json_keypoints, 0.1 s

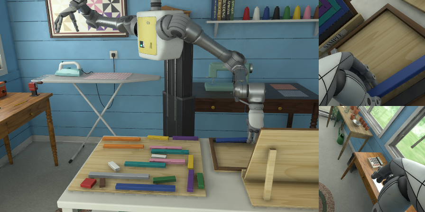R 495 -330 548, 0 0 -100, 100 0 0, 104, tips 9 -10 133, 25 112 135, 7 113 135, -11 113 131. L -44 673 49, -22 -29 -93, -58 -73 36, 17, tips 16 -33 134, 25 -67 135, 7 -67 135, -11 -46 61. Base. Camera 947 1423 604, -51 -80 -31, -84 54 -2
{"right": {"points": [494.6, -329.6, 667.6, 432.9, -329.9, 547.6, 556.6, -330.1, 547.7], "thumb": [8.8, -10.0, 133.1], "index": [24.9, 112.2, 134.9], "middle": [6.5, 112.7, 135.3], "ring": [-11.4, 113.1, 131.3]}, "left": {"points": [-17.7, 707.7, 160.4, -55.2, 659.6, 55.4, -33.6, 686.7, 41.9], "thumb": [15.8, -33.5, 134.0], "index": [25.2, -67.0, 135.4], "middle": [7.0, -66.7, 134.8], "ring": [-11.2, -46.2, 60.5]}, "base": [0.0, 0.0, 0.000]}

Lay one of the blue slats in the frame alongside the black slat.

{"right": {"points": [494.8, -329.3, 667.8, 433.0, -329.6, 547.8, 556.7, -329.8, 547.8]}, "left": {"points": [-25.7, 710.1, 157.8, -60.4, 666.9, 50.8, -47.5, 683.1, 42.4], "thumb": [15.3, -45.6, 130.6], "index": [24.7, -61.1, 133.6], "middle": [6.7, -60.7, 132.6], "ring": [-11.1, -45.4, 61.1]}, "base": [-0.1, 0.2, 0.000]}
